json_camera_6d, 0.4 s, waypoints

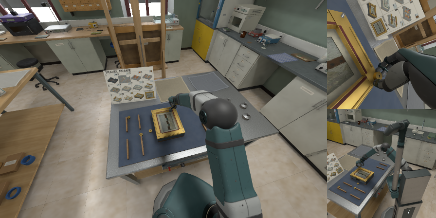R 84 -22 898, 21 52 83, -47 -69 55, 17, tips 13 30 124, 24 62 125, 5 61 125. Base. Head 36 51. Camera 776, 0 -63 -78
{"arm": {"position": [0.084, -0.022, 0.898], "rotation": [-0.857, 0.504, -0.104, -0.471, -0.687, 0.554], "gripper": 0.017, "thumb": [0.013, 0.030, 0.124], "index": [0.024, 0.062, 0.125], "middle": [0.005, 0.061, 0.125]}, "base": [0.000, 0.000, 0.000], "head": [0.627, 0.891]}

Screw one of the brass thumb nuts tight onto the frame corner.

{"arm": {"position": [0.085, -0.023, 0.899], "rotation": [-0.995, 0.028, -0.097, -0.083, -0.772, 0.630], "gripper": 0.001, "thumb": [0.020, 0.057, 0.114], "index": [0.022, 0.049, 0.121], "middle": [0.005, 0.050, 0.120]}, "base": [0.000, 0.000, 0.001], "head": [0.629, 0.891]}
